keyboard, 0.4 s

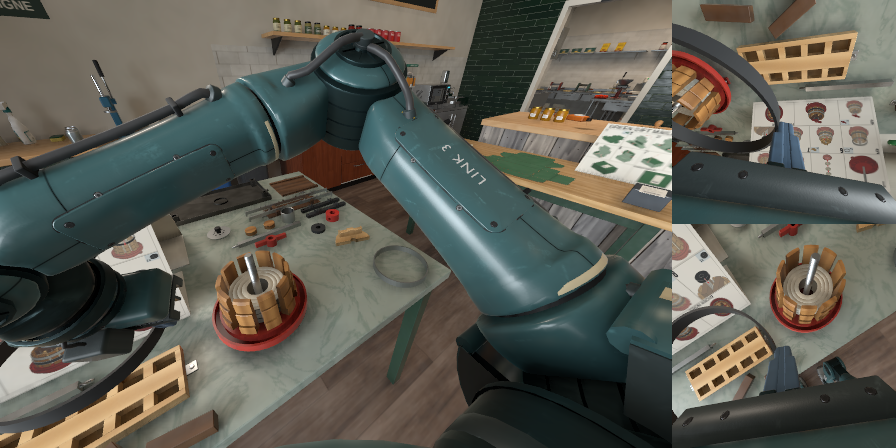R -234 281 181, -8 89 45, 97 -4 25, 0. L -422 282 127, -14 90 42, -96 -2 -27, 0. Base. Camera 528, 0 57 82, 100 0 0

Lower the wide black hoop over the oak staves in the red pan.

B 3 -12 0.1
